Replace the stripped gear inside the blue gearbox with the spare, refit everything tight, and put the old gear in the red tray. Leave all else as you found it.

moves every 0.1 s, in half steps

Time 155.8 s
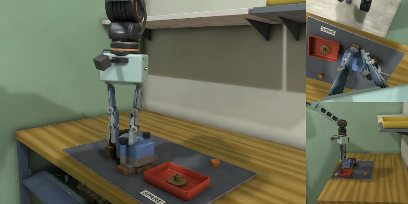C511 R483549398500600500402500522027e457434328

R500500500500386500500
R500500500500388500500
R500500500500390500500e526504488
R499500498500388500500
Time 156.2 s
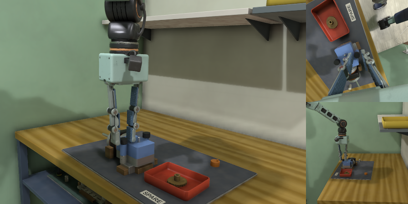C511 R483549398500600500426500433027e461434326

R500500500500388500500
R498500501500390500500
R500500500498388501500
R500500500498388501500
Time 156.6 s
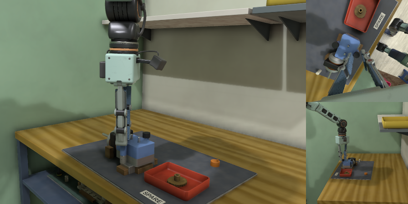C511 R483549398500600500500500400027e466436324

R500500500501390502500
R500500500501392502500
R500500500500398500500
R501500502500436500500
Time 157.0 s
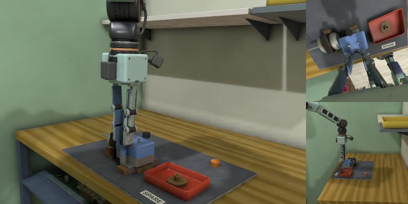C511 R483549398500600500565500424028e472437321

R500500500500478500500
hold
R499500498500500500485
R500500500
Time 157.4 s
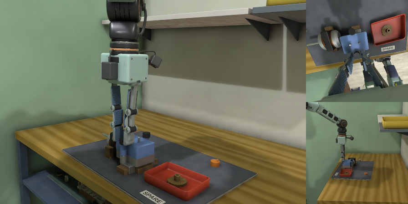C511 R483549398500600500572500431021e473438321

hold
hold
hold
R500500500500502500494
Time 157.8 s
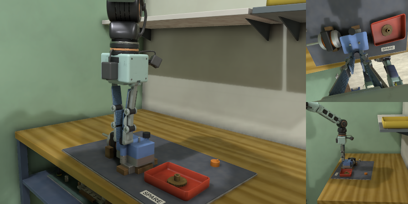C511 R483549398500600500572500431017e473438321

R500500500500508500500
R500500500500546500500
R500502500500586500500
R500502500500606500500
